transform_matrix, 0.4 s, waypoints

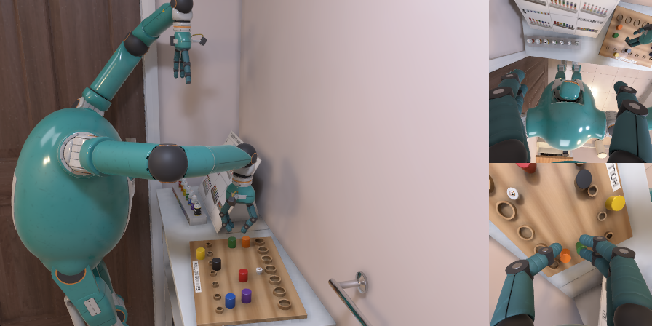R 429 -340 111, -6 5 -100, -80 60 7, 25, tips 0 -21 145, 12 21 147, -12 21 147. L 339 -4 528, 0 0 -100, 0 -100 0, 126, tips 0 75 145, 12 -74 147, -12 -74 147. Base. Camera 30 -1487 723, 32 89 -32, 94 -33 3
right matrix: -0.598 -0.800 -0.056 0.429 -0.802 0.596 0.047 -0.340 -0.004 0.073 -0.997 0.111; gripper: 0.025; thumb: 0.000 -0.021 0.145; index: 0.012 0.021 0.147; middle: -0.012 0.021 0.147
left matrix: 1.000 -0.001 0.003 0.339 -0.001 -1.000 -0.001 -0.004 0.003 0.001 -1.000 0.528; gripper: 0.126; thumb: 0.000 0.075 0.145; index: 0.012 -0.074 0.147; middle: -0.012 -0.074 0.147
base: 0.000 0.000 0.000

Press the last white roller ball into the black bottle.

right matrix: -0.736 -0.675 -0.044 0.457 -0.677 0.734 0.052 -0.444 -0.003 0.068 -0.998 0.091; gripper: 0.026; thumb: 0.000 -0.022 0.145; middle: -0.012 0.022 0.147
left matrix: 1.000 -0.001 0.003 0.340 -0.001 -1.000 0.000 -0.004 0.003 0.000 -1.000 0.528
